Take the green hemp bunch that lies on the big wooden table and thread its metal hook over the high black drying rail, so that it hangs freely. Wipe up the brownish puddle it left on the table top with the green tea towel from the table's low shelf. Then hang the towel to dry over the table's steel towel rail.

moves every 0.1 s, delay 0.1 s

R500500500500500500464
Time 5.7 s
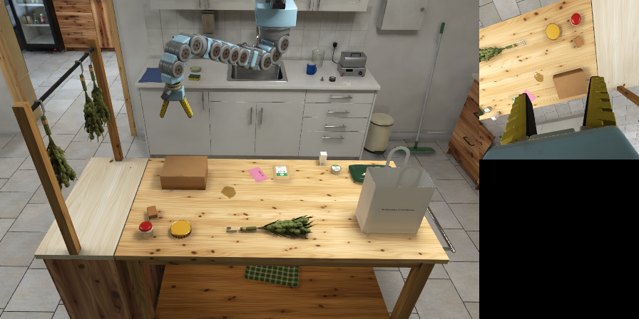C535 R431695603500600500400500501092e465635647

R508503496500505500500e500509500
R521510490500511500500e502518498
R530516486501516499500e508520496
R534516484500518499500e511513493
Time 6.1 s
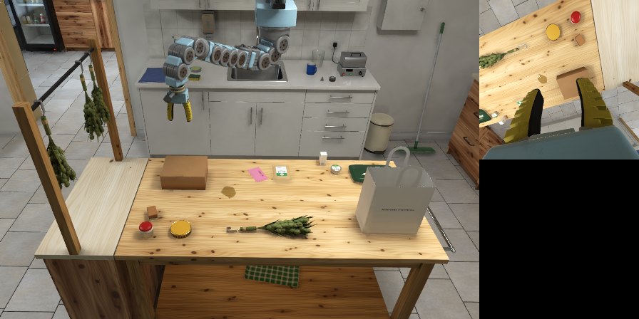C535 R437697600500600501401500512057e466639647

R535517484501518498500e513508495
R534516484501518498500e514508494
R534516484500519499500e515511491
R534516483500519499500e516512491
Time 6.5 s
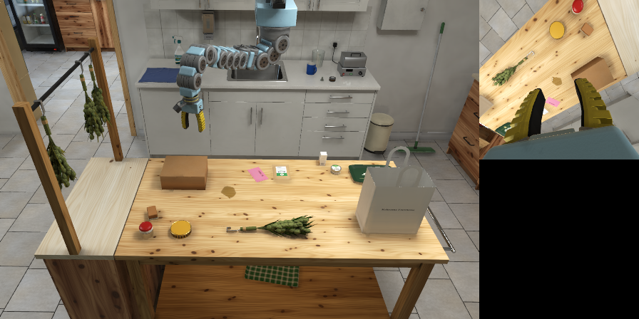C535 R454706592502600502410501543056e474644643

R534516483500518499500
R534515483500518499500
R534515484500518499500
R534515484500518499500
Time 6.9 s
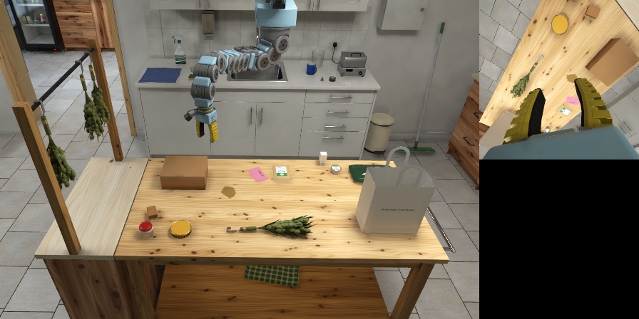C535 R467712585503600502423501564056e480648639

R534516484500518499500
R534516483501519499500
R533516484501519499500e521509485
R534515483500518499500e520514488
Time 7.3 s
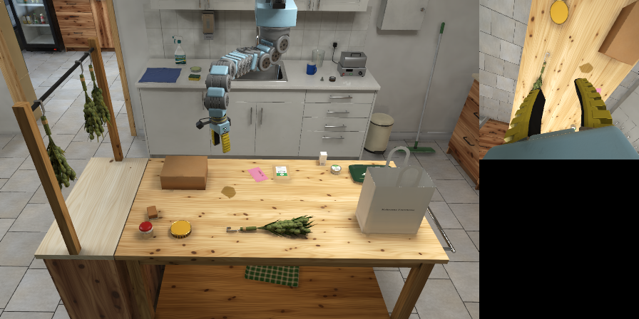C535 R484720577506600502448501585056e491652631

R534515484500518500500e521518489
R534515483500518500500
R534517484500518499500
R533517484500518499500
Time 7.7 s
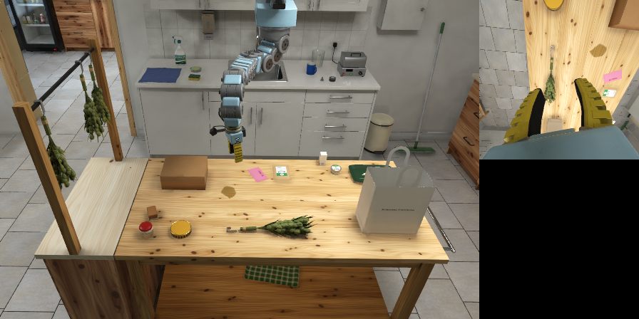C535 R497726570507600501470501595056e499656627

R534516483500518499500
R534515483500519500500
R528513487500515500500
R514507493500507500500
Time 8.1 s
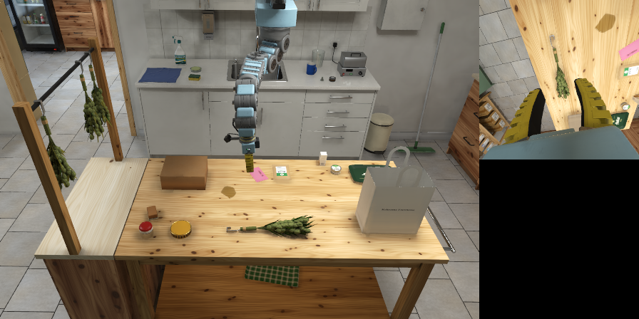C535 R512733563508600501497500600056e510659620

hold
hold
hold
R500500500
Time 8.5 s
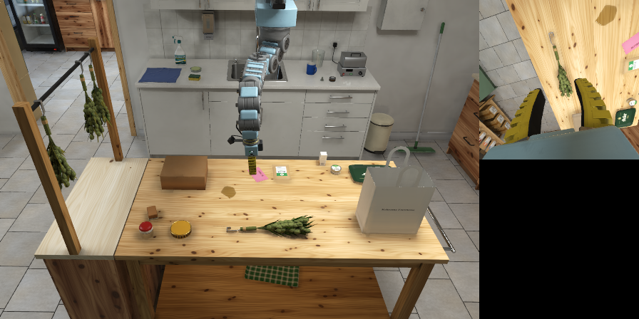C535 R514734562508600500501500600056e513661619

R500503500
R500508500e499508501
R500513500e499513501
R500516501e500516500
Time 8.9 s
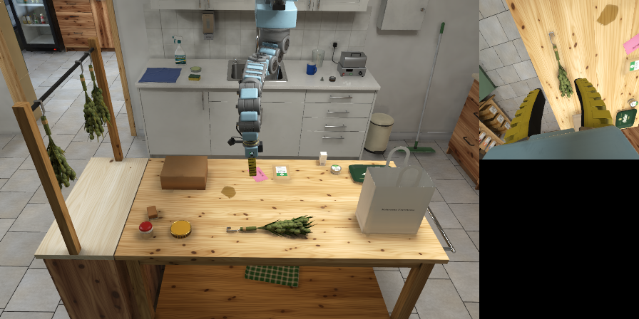C535 R514737562508600500501500600056e513662619

R500518499e500518500
R500523500e500522500
R500526500e500525500
R500525500e500524500
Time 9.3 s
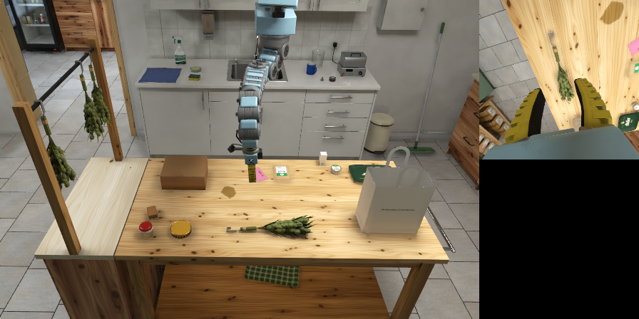C535 R514746562508600500501500600056e513671619

R500523500e500522501
R500522500e499522501
R500521500e499520501
R500520500e500520500
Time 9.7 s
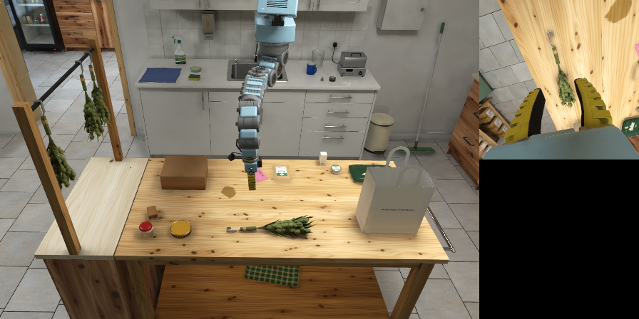C535 R514758562508600500501500600056e513683619

R500520500e500521500
R500520500e500520500
R500521500e500520500
R500520500e500520501
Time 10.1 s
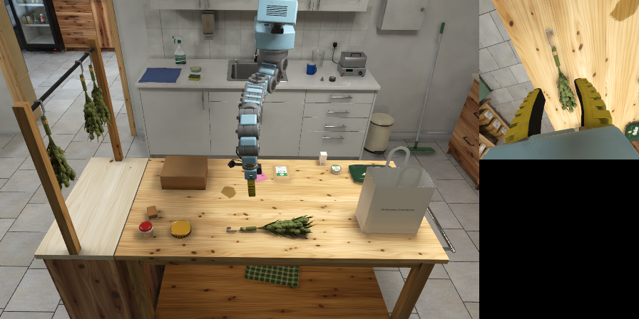C535 R514765562508600500501500600056e513690618

R500521500e499521501
R500521500e500522500
R500521500e500521500
R500520500e500520500
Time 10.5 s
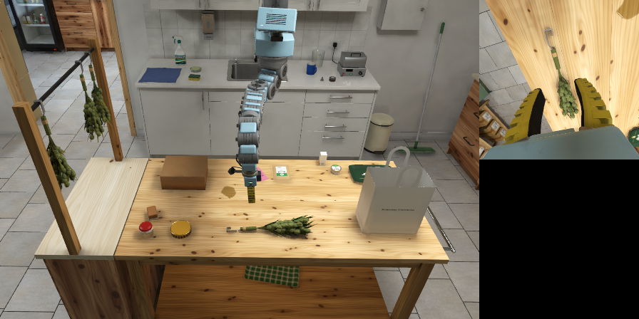C535 R514775562508600500501500600056e513700619

R500521500e500521501
R500523500e500522500
R500522500e500522500
R500521500e500522500
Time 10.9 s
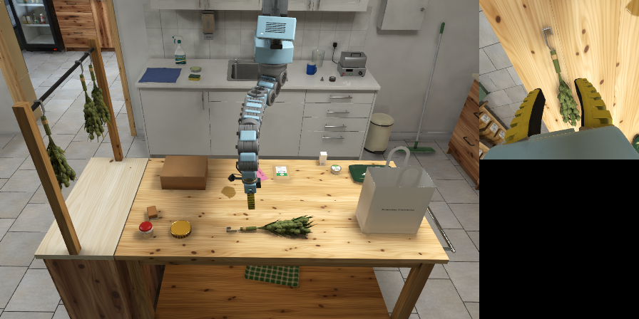C535 R514785562508600500501500600056e513709619

R500521500e499522501
R500521500e500521500
R500520500e500519500
R500520499e500520500
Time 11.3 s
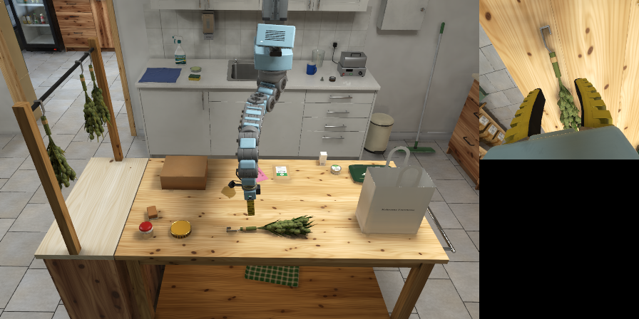C535 R514794562508600500501500600056e513719619

R500521500e500521500
R500519500e500519501
R500515500e500516501
R500511500e500513500
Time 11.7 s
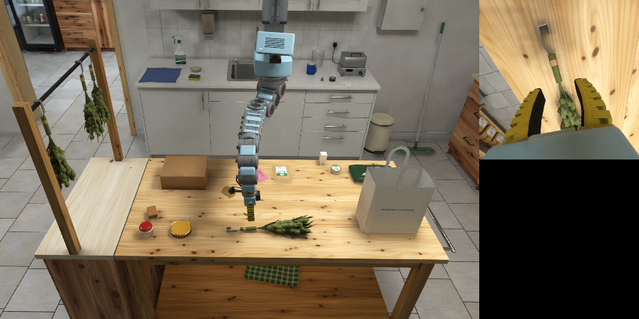C535 R514802562508600500501500600056e513727619

R500506500e499508501
hold
R500502500
hold
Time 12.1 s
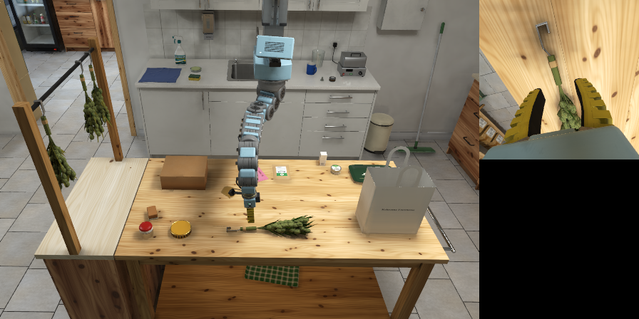C535 R514804563508600500501500600056e513731619

hold
hold
R500513499500501500479
R501526498500501499475
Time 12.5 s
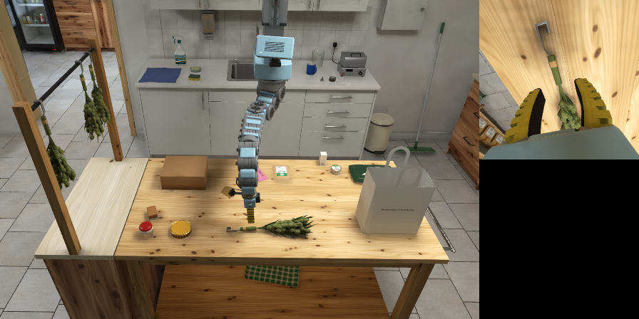C535 R514805562508600500501500600056e513731619

R502532498
R502531497
R502524497
R501518498
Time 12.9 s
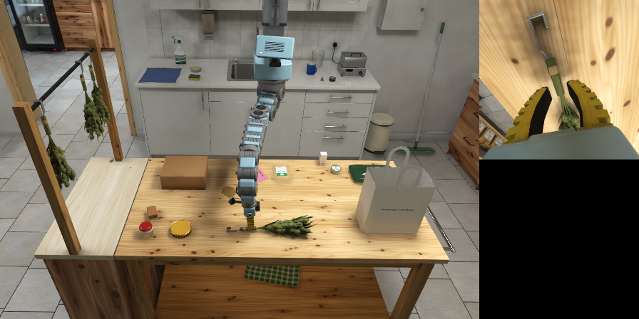C535 R514818561509600501501499600033e515742617

R501516499
R501515500
R501509500499500500500
hold
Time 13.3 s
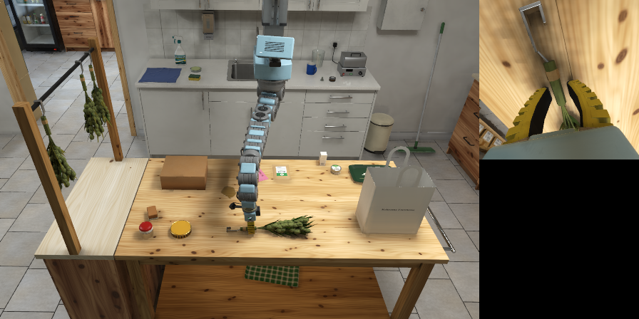C535 R515825561509600500501499600033e517748616

R499500499
hold
hold
R499500500500500500476
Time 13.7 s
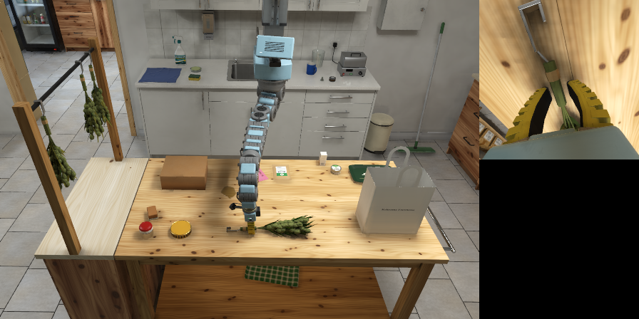C535 R515825561509600500501500600033e516748617

hold
hold
hold
hold
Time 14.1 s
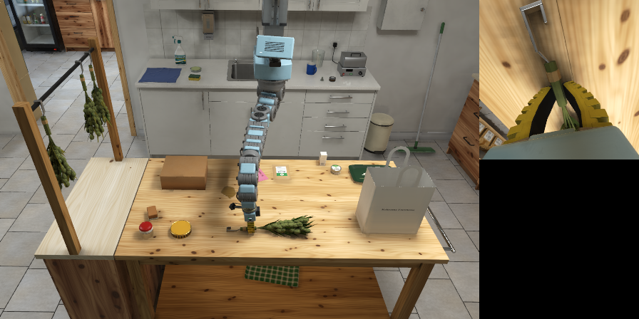C535 R515825561509600500501500600016e516748617

hold
R501487499500501507494
R501473499500501514500
R500466499500500517500
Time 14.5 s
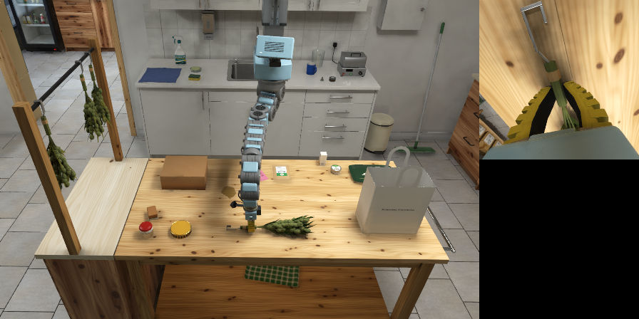C535 R515821561502600499502501600015e517746617

R501465501501500517500e525480501
R502463501501500517500
R502463501501500518504e531484500
R503462500502501519500e537487497
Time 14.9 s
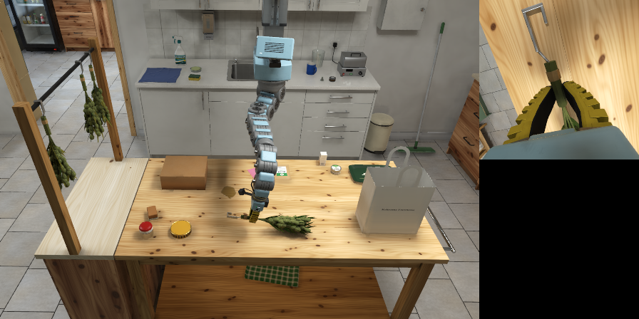C535 R515805561476597499501501600015e527734618

R503464501501501519500e538483497
R503465500501500520500
R503466498501499520500
R506468495500498519500
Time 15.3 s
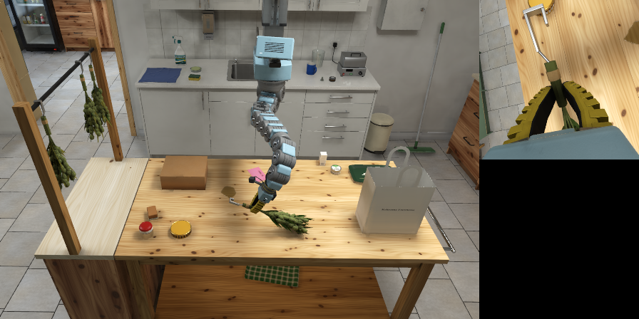C535 R516790560450587500501501600015e542726617

R505470493500496519500
R505472491500495519500
R506474490499494519500
R507477489499492519500e527512503
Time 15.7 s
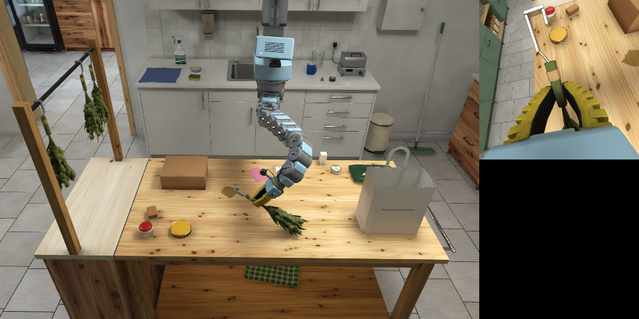C535 R518776557429570495494501600015e558724616

R506479487498491518500e519521505
R507482487498490517500e514522507
R507483487497489516500
R508485488496489515500
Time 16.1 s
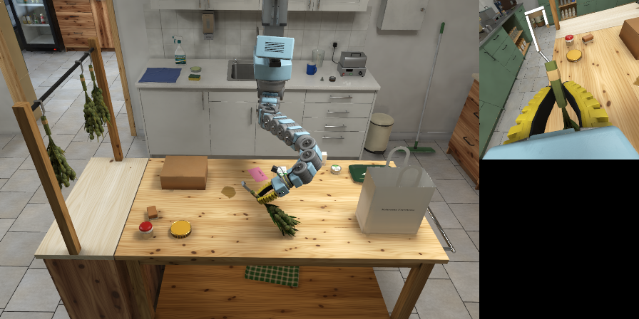C535 R521767551415550483480500598015e566730618

R507487490496489515500
R508490491496488514500
R508490492495487513500
R507491494494488512500
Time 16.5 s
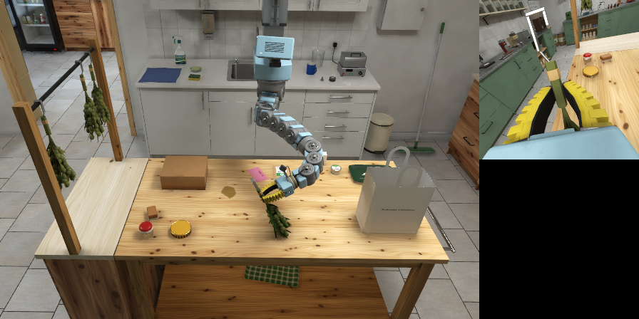C535 R525761547411525462461500592015e569732625

R506492496494488511500e479545519
R504494498496492507500e477554516
R500495502497494504500
R496493503497496503500
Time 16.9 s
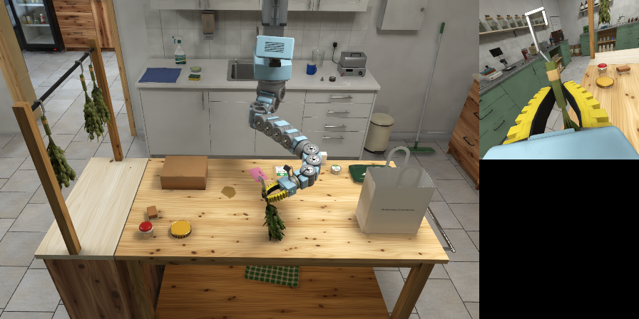C535 R527759545414514450450501586015e563745631

R496494501498498503500
R503495496499497502500
R509496494499495500500
R508495495499496500500
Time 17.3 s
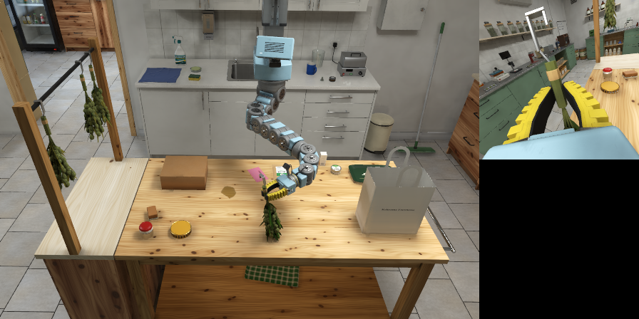C535 R528757544417510445445501584015e562745633

R498496501499498501500
R489498507499500502500e508564510
R487500509499501503500e510557511
R485499510499501505500e508547511
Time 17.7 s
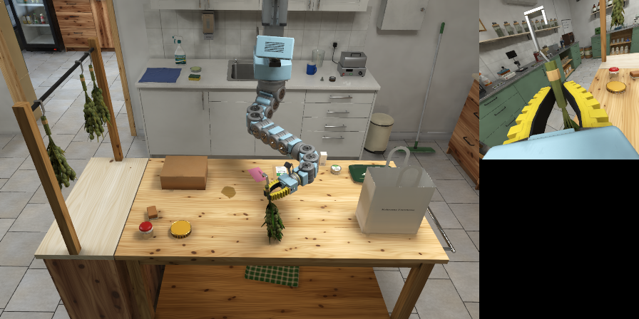C535 R530755543419510442442502581015e562751634

R484500510499501505500e504534511
R490499507499499504500e501520508
R496492503498497503500e502513509
R493485503498496503500e506514509
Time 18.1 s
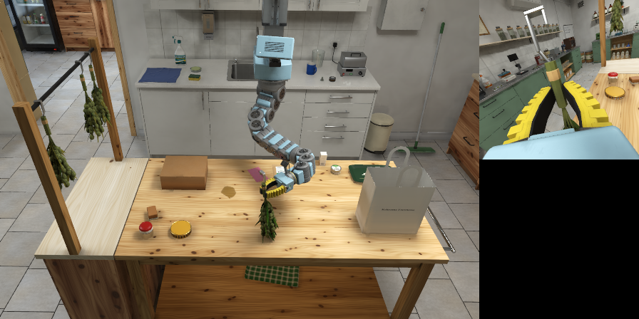C535 R525753546420504441441501580015e564766639

R490484505498495503500e507515512
R488483507498494503500e508513512
R488484507498494503500e507510512
R486478508497493504500e506507511
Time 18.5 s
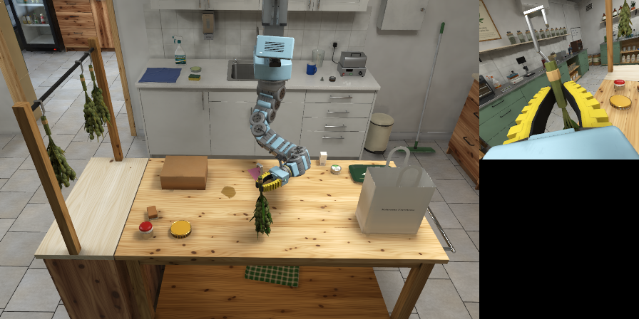C535 R521747549424501435435501576015e566770642

R481473510497492504500e504503510
R476468512497492503500e501498508
R472464514497491503500e496493505
R470459515496491503500e490489503
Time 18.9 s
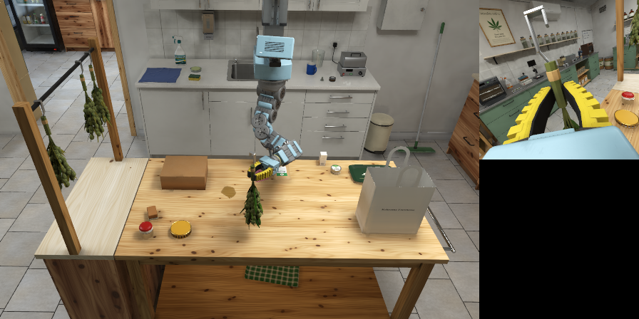C535 R511735553433495426425501567015e567770647

R469458516496492503500e484486500
R469459516497492503500e480485499
R469459517497492502500e476483497
R468459516497493502500e470483494
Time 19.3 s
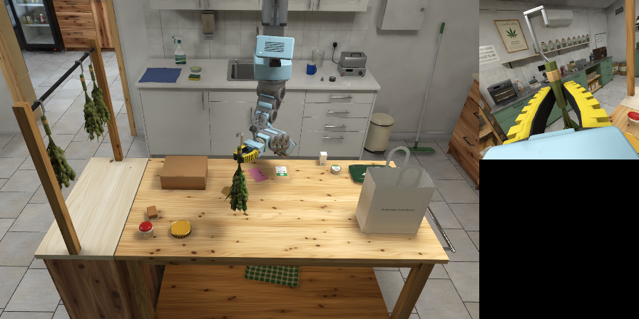C535 R497718561444490418417500556015e561763648

R468460516498494502500e463485488
R467462516499494501500e455487486
R467461517499494501500e448485488
R466462517499495501500
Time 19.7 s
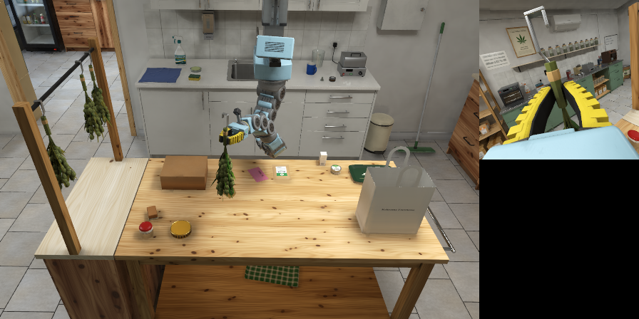C535 R483701569452487413412500548015e544756644

R465463518499495500500
R465464518500495500500
R464465518500495500500
R469468517500495500500
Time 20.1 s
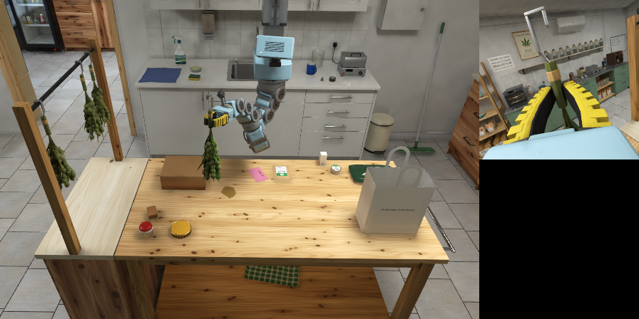C535 R468684576458486410409500542015e522746644

R482484510
hold
hold
hold
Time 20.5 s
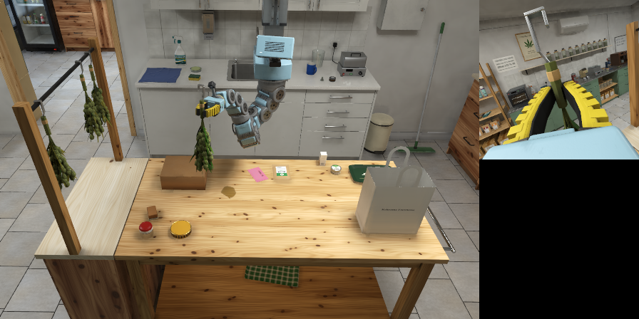C535 R461678580461486409408500539015e507740648

hold
hold
B500496500
B500488500
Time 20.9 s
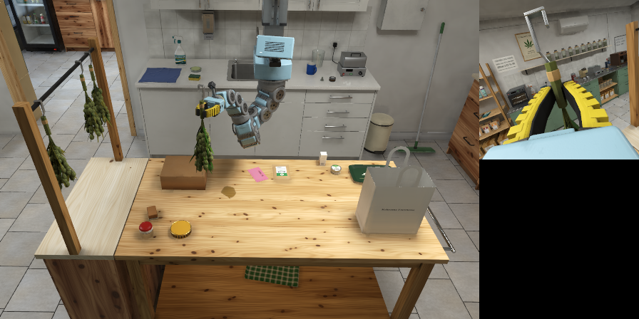C535 R461678580461486409408500539015e507740648

R499499500 B500477500
B500467500
B500457500
B500449500
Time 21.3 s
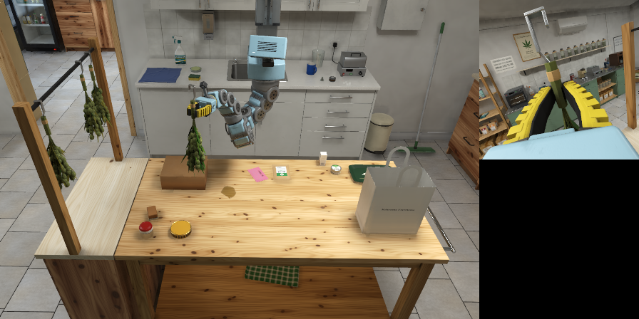C535 R447678580461486409408500539015e493740648

B500443501
B500438501
B500435500
B500434500
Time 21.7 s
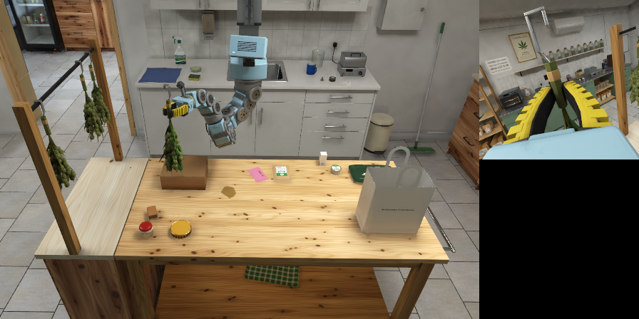C535 R420678580461486409408500539015e466740649

B500435501
B500437501
B500442500
B500448500
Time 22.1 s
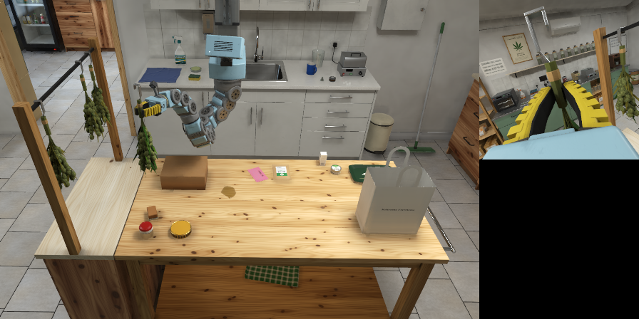C535 R392678581462486409408500539015e439740649

B500455500
B500463500
B500473500
B500484500
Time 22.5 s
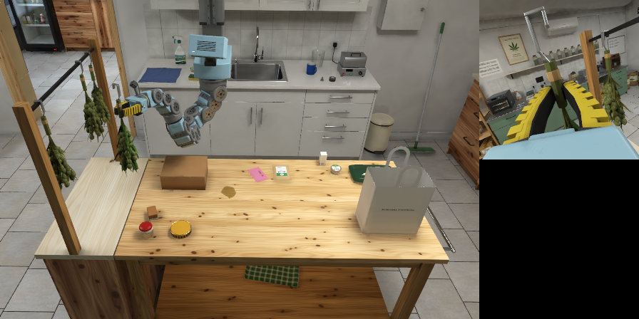C535 R377678581462486409408500539015e424740649

hold
hold
hold
hold
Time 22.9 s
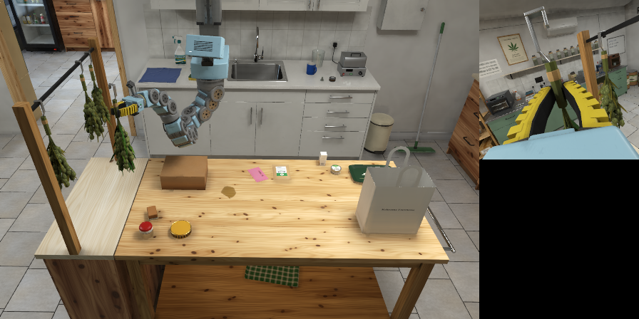C535 R375678581462486409408500539015e420740649

hold
R478498500499499500500
R456497499498497501500
R446496501498496502500
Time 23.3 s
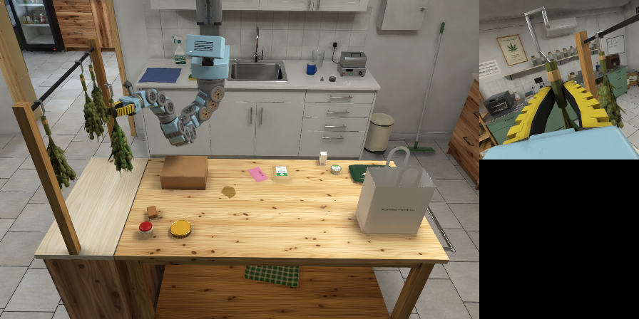C535 R368678580462485409408500539015e416739650

R447499501498495501500
R448498502498495501500
R447497503498496501500
R447498503498496501500
